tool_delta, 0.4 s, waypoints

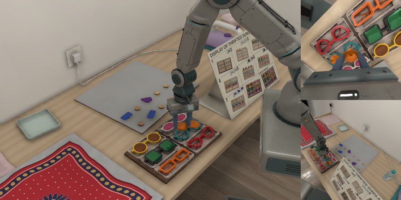R 103 871 1025, 0 100 0, -96 0 -28, 43. Base. Camera 1719, -1 59 81, 100 2 0

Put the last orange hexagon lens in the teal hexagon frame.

R510501512500501498490 B500500500
